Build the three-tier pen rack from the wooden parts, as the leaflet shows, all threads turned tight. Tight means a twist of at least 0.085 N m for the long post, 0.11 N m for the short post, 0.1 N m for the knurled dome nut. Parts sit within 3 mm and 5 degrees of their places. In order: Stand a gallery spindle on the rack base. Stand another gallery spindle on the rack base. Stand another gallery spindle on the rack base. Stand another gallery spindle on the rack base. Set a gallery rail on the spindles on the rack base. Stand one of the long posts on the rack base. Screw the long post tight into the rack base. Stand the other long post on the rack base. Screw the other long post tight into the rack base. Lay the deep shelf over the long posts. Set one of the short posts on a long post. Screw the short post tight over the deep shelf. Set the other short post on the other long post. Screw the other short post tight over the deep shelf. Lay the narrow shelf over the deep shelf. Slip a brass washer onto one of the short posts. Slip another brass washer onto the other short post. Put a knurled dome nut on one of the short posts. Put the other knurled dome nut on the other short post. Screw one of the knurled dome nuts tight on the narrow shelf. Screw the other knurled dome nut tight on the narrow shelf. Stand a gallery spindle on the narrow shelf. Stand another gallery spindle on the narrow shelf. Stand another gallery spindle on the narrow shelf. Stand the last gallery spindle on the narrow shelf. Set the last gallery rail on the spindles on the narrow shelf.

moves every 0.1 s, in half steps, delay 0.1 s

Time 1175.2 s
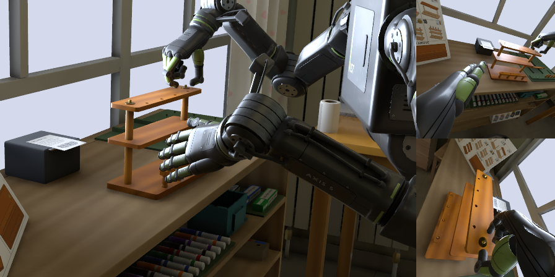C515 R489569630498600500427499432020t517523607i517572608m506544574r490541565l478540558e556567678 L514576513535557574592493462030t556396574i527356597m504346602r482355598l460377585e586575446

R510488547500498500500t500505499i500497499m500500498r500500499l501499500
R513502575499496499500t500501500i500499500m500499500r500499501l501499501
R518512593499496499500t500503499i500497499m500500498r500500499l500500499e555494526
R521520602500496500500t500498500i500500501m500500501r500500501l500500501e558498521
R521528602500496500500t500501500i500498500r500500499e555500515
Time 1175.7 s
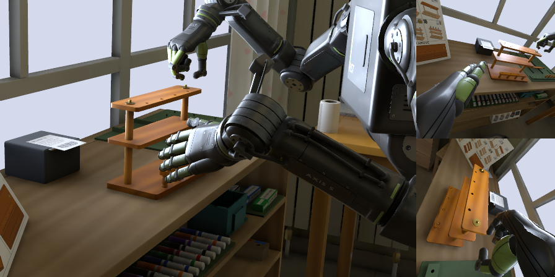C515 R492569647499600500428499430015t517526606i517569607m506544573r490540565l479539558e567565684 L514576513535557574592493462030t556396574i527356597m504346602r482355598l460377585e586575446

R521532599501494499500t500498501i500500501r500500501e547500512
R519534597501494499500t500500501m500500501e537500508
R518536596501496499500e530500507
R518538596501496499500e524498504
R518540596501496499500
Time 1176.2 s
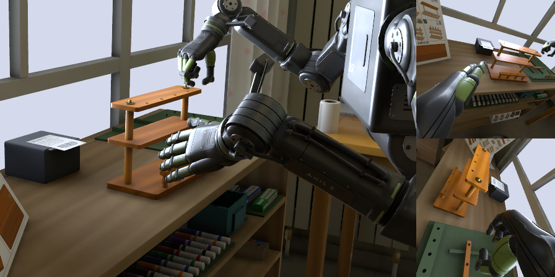C515 R497579673499600500431499427016t517525607i517568608m506544574r490540566l478539559e577565686 L514576513535557574592493462030t556396574i527356597m504346602r482355598l460377585e586575446

R519540595501496499500
R518544593501494499500
R518546593
R518550590503496500500
R518552588503496500500
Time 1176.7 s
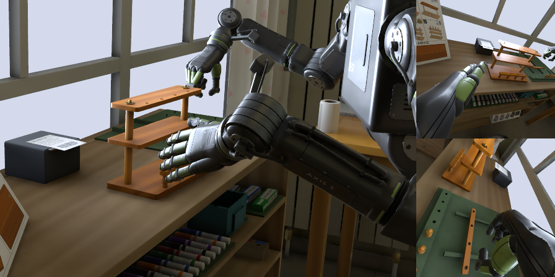C515 R503593702500600499435499424016t517525607i517568608m506544574r490540566l478539559e578562687 L514576513535557574592493462030t556396574i527356597m504346602r482355598l460377585e586575446

R516552586500496500500
R515552582500496500500
R512546571503496500500
R510536555503496500500
R506522534
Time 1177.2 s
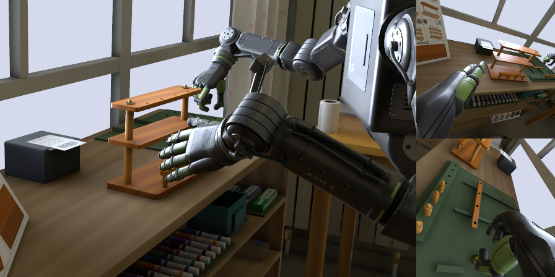C515 R506605721500600499437499422016t517525607i517568608m506544574r490540566l478539559e567556688 L514576514535557574592493462030t556396574i527356597m504346602r482355598l460377585e586575446

R503508514
hold
hold
hold
hold
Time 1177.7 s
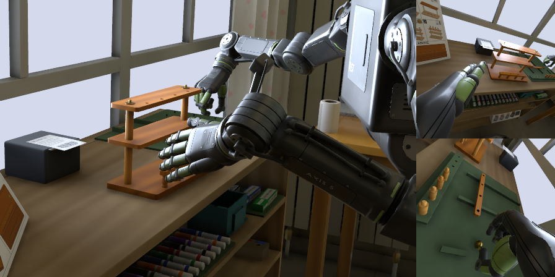C515 R507607724500600500438500422016t517525607i517568608m506544574r490540566l478539559e564554688 L514576513535557574592493462030t556396574i527356597m504346602r482355598l460377585e586575446

R499516499
R497534500
R499536499
R499528499
R501516499
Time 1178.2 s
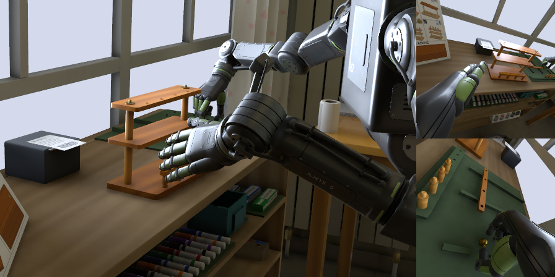C515 R506615724500600500438500422016t517525607i517568608m506544574r490540566l478539559e560554687 L514576513535557574592493462030t556396574i527356597m504346602r482355598l460377585e586575446

R500504497
R501500499
hold
hold
Rt501505500i501495500
hold
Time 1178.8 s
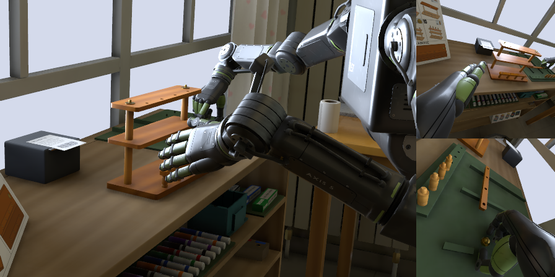C515 R506615724500600500438500422015t517526607i517568608m506544574r490540566l478539559e559554686 L514576513535557574592493462030t556396574i527356597m504346602r482355598l460377585e586575446

hold
Ri500495500
Ri500495500
Rt500502499
Rt500503499i501495500
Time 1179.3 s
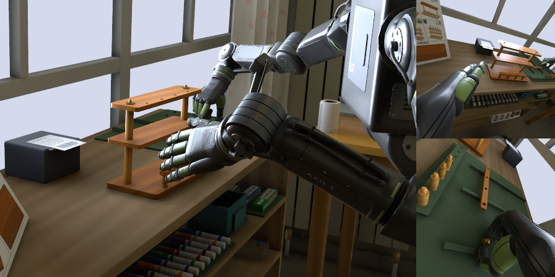C515 R506616724500600500438500422007t518530607i518561608m506544574r490540566l478539559e559554686 L514576513535557574592493462030t556396574i527356597m504346602r482355598l460377585e586575446

Rt500501500i500499500
Rt500501499i500498499m500500499r500500499
Rt500503498i500497498m500500497r500500497l501500497
hold
R501492499i501495499m500500497r500500497
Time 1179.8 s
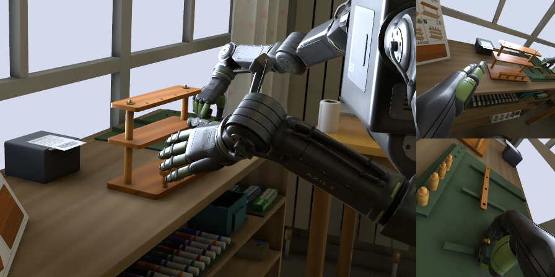C515 R506616724500600500438500422005t518532606i518560607m506544572r490540563l479539557e559554686 L514576513535557574592493462030t556396574i527356597m504346602r482355598l460377585e586575446

R501484499m500500497r500500497l500500498
R500478500m500500497l500500498
R499474496m500500497r500500497l500501498
R496462482
R494450463501502499500m500500497r500501498l500501498
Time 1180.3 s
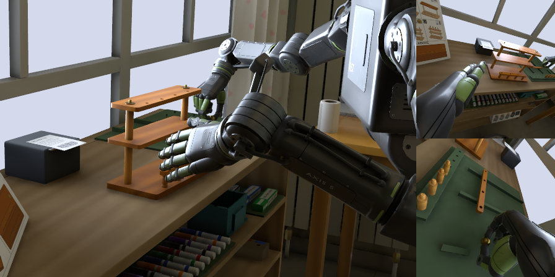C515 R506610723500600500438500422005t517532606i518560608m506544568r490540560l479540554e564556687 L514576514535557574592493462030t556396574i527356597m504346602r482355598l460377585e586575446

R491442441
R488438421500504500500
R486436411499504501500t501502499m500501498r500501499l500501499
R485438410499504501500
R484440408497504500500
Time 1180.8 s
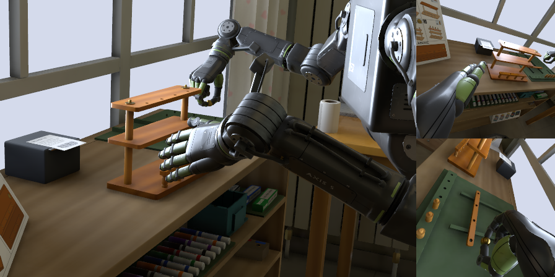C515 R502593701500600501435501424005t518532607i518560608m506545564r490542558l478541552e578562688 L514576513535557574592493462030t556396574i527356597m504346602r482355598l460377585e586575446

R484442408497506500500
R484444408500506500500
R484448408500504500500
R484450405499504501500
R482452404497504500500
